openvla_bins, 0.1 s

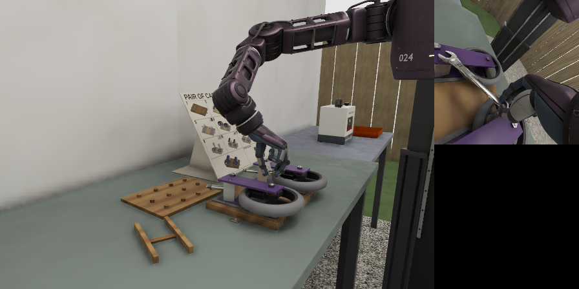R 128 63 714, 1 98 21, 100 -2 2, 12, tips 13 26 105, 20 51 105, 6 51 106, -8 36 47, -18 35 43. Base. Camera 307, 1 -98 -21

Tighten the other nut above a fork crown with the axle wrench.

130 128 129 129 125 125 0 128 128 128 128 128 128 128 128 128 128 128 128 128 128 128 128 128 128
